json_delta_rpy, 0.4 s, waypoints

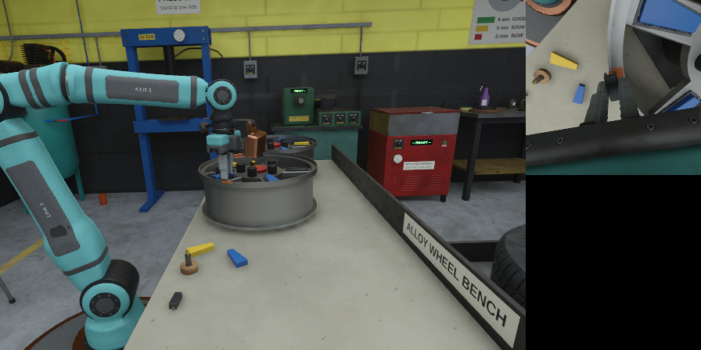R 308 -271 187, 0 0 -100, 100 9 0, 15. Base. Camera -382 -809 435, 82 49 -28, 51 -86 -3

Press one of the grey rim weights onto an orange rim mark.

{"arm": {"position": {"x": -0.2, "y": -1.1, "z": -4.6}, "grip": 0.00}}
